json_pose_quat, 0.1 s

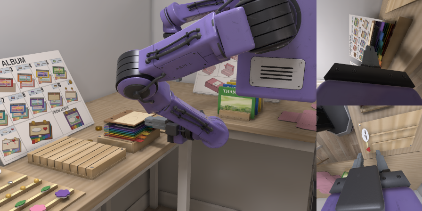R 421 -245 153, 0 0 -100, 100 -10 0, 40. L 418 -38 51, 99 -14 -1, -1 0 -100, 1. Base. Camera -8 974 400, 35 -90 -26, -93 -37 1
{"right": {"position": [0.421, -0.245, 0.153], "rotation": [0.001, -0.740, -0.672, 0.000], "gripper": 0.040}, "left": {"position": [0.418, -0.038, 0.051], "rotation": [0.463, -0.466, 0.535, -0.531], "gripper": 0.001}, "base": [0.000, 0.000, 0.000]}

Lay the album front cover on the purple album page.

{"right": {"rotation": [0.001, -0.741, -0.672, 0.001]}, "left": {"position": [0.418, -0.039, 0.045], "rotation": [0.463, -0.466, 0.535, -0.532], "gripper": 0.000}}
